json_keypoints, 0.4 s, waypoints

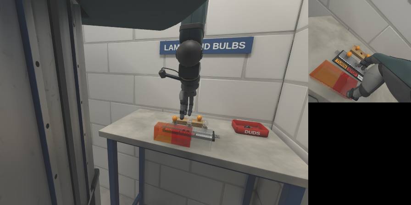R 252 303 995, -8 -9 -99, 58 80 -12, 75, tips 15 2 124, 24 91 125, 6 92 125. Base. Camera 39 -190 1164, 17 96 -23, 99 -17 3
{"arm": {"points": [262.0, 314.4, 1113.9, 224.8, 265.4, 1000.5, 280.0, 341.4, 989.0], "thumb": [14.9, 1.9, 124.1], "index": [23.9, 91.4, 125.4], "middle": [6.0, 91.6, 125.1]}, "base": [0.0, 0.0, 0.000]}

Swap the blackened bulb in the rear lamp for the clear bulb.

{"arm": {"points": [244.8, 309.6, 1114.9, 219.0, 255.9, 1000.5, 266.7, 337.0, 990.7], "thumb": [15.0, 2.0, 124.2], "index": [23.9, 91.9, 125.1]}}
